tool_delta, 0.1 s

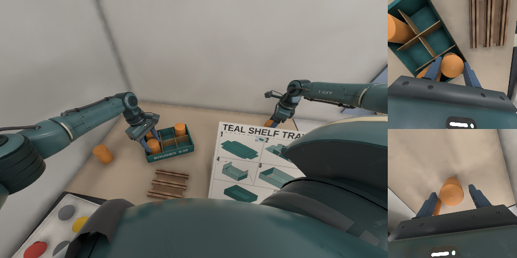R 381 496 493, -10 99 5, 47 0 88, 76. L -175 486 367, 27 95 -14, -47 0 -88, 51. Base. Head -28 47. Camera 1417, 0 73 68, 100 0 0

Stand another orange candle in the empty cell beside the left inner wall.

R500500500500500500500 L498500508500500500492 B500500500
